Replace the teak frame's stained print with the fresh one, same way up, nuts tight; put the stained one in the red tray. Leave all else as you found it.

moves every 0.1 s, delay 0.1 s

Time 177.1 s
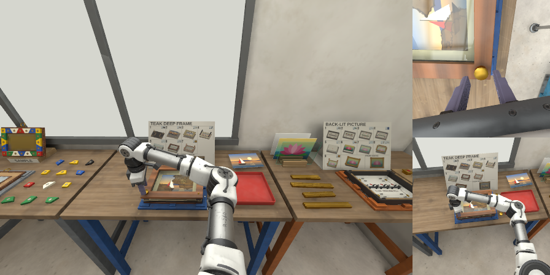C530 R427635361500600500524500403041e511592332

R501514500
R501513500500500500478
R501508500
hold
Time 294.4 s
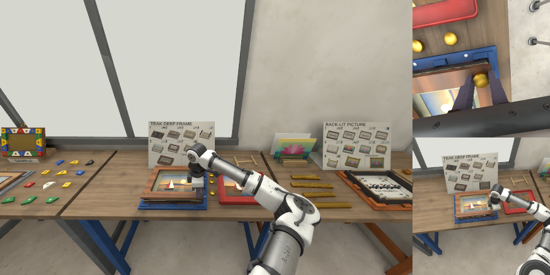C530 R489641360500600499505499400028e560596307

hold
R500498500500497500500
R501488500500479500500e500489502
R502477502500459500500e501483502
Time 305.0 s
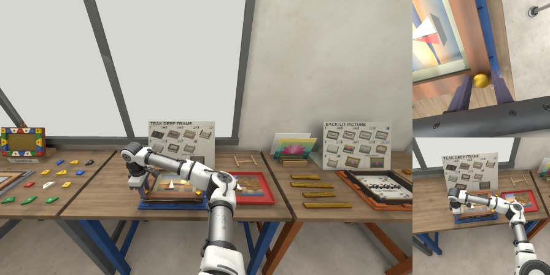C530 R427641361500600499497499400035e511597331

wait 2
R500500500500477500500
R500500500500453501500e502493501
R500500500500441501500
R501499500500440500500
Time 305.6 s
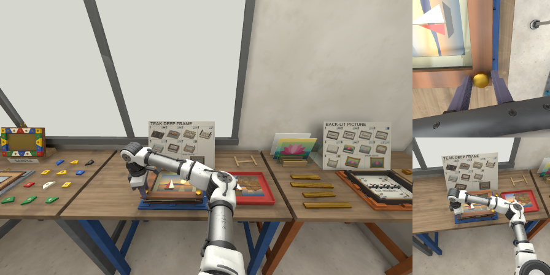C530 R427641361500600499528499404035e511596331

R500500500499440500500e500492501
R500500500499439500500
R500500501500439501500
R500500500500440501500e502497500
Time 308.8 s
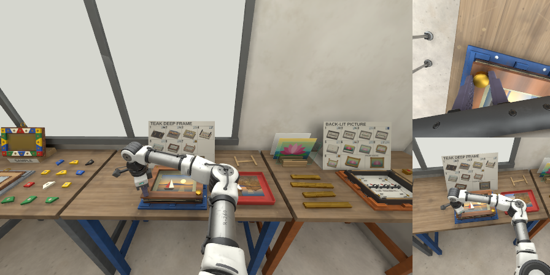C530 R427641361500600499464501593026e512589332

R499500500500561499500
R500500500500561499500e499501500
R500500500500560500500
R500500500501560500500
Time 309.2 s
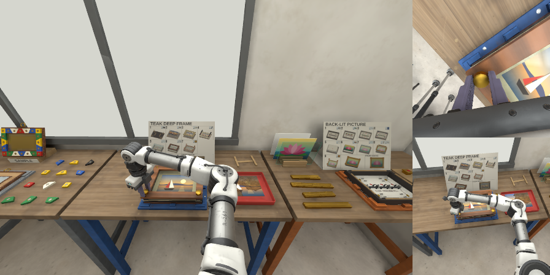C530 R427641361501600499548500588026e512590332

R499500501500560500500e498505500
R499500501500561500500
R500500501500561499500e499501500
R500500501501561499500
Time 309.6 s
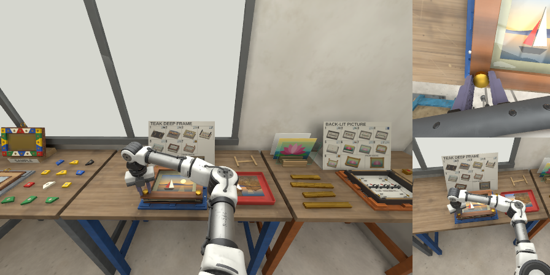C530 R427641361500600499598500522026e512592332

R500500501501560499500
R500500501501560499500e500505499
R500500500500561500500
R500500500500561500500e499503500
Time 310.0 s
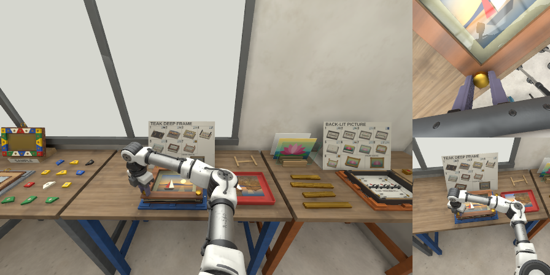C530 R427641361500600499581499441026e511595332

R500500500500561499500
R500500500500556499510
R500500500500536499509
R500499500500514500500
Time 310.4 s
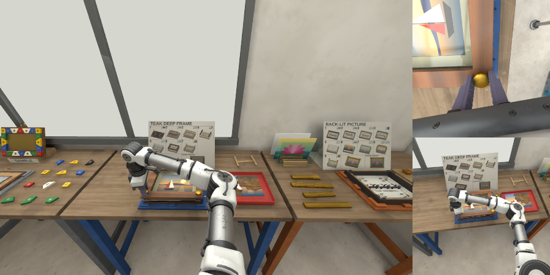C530 R427641361500600499509499400026e511597331

hold
R500500500
hold
hold
hold
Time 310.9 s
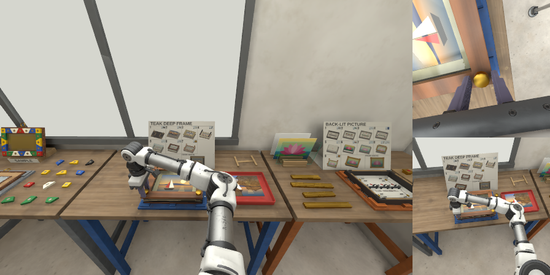C530 R427641361500600499497499400035e511598331

hold
R500500500500477500500e501493501
R500500500500453500500
R500500500500441500500
R500500500500440501500e501494501
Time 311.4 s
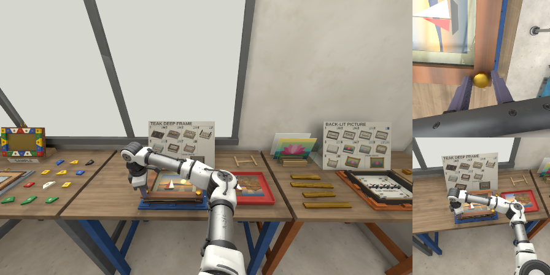C530 R427641361500600499538499407035e511596332

R500500500500440501500
R501500500500440500500e501492501
R500500500500439500500
R500500500500439500500e500493501
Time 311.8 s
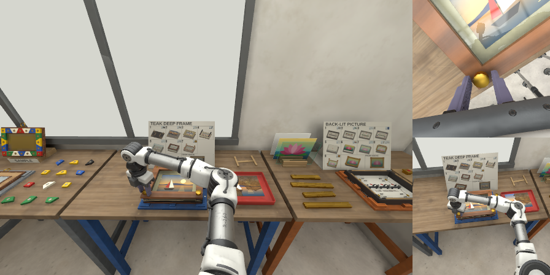C530 R427641361500600500595499468035e512594332

R500500500499440501500
R500500500499440500500e501495500
R500500500500440500500
R500500500500439500500e502493500
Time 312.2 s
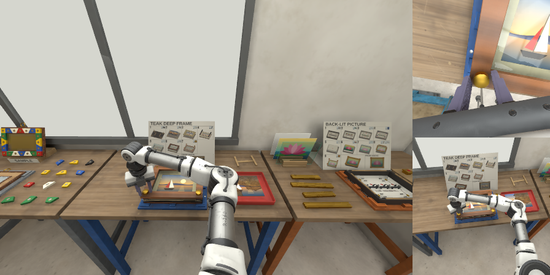C530 R427641361500600499586500550035e512592332

R500500500500439501500
R500499501500440501500
R500500500500440500500e501496500
R500500500500440500500
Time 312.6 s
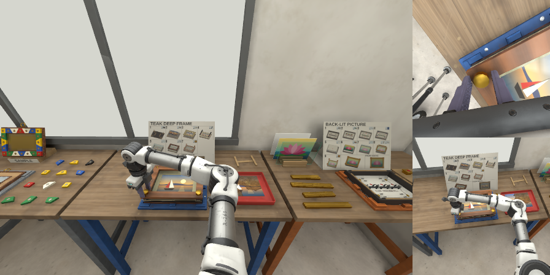C530 R427641361500600499519501598035e512590332

R500500500500439500500
R500500500500439501500e501498500
R500500500500440501500
R500500500500440500500e501496500
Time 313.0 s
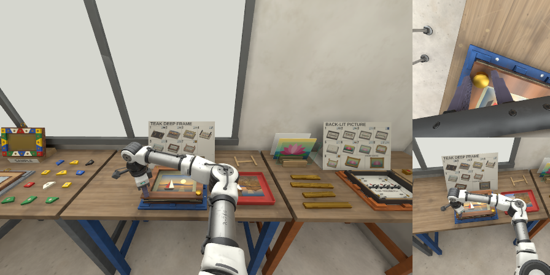C530 R427641361500600499438500578035e512589332

R500500500500440500500
R500500500500443500486e501496500
R500500500500463500500
R500500500500485500500
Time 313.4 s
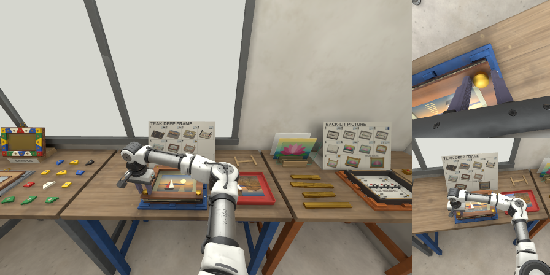C530 R427641361500600499400500509035e512588332

R500500500
hold
hold
R500500500500504500500
R500500500500524500500
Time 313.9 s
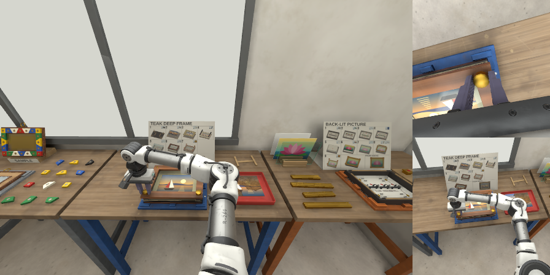C530 R427641361501600499400501504026e512587332

R500500500500546500500e500501500
R500500500500558500500
R500500500500560500500e500501500
R500500500500560500500
